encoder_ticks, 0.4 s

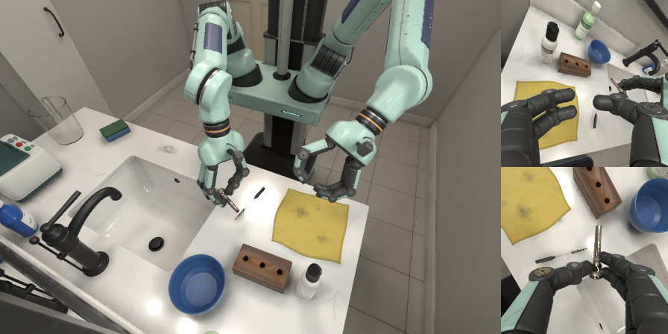R joints -34 66 -13 40 -25 82 35, 744 150 105, 18 18 -97, 86 -50 7, 12, tips 0 3 167, 15 33 181, -15 41 181. L joints 5 18 -16 98 31 43 39, 697 345 174, 60 -40 -69, 6 -84 54, 26, tips 0 25 158, 15 -24 160, -15 -23 160. Torso joints 448. Camera 1063 386 649, -58 -31 -75, -44 90 -3
1657,2802,1905,2509,1759,2978,2444,12,0,3,167,15,33,181,-15,41,181,2108,2257,1863,3168,2403,2543,2491,26,0,25,158,15,-24,160,-15,-23,160,448

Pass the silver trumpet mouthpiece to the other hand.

1635,2773,1948,2561,1841,2995,2550,0,0,10,163,15,23,179,-15,26,178,2020,2221,1829,3271,2440,2426,2703,26,0,24,158,15,-24,160,-15,-24,160,448
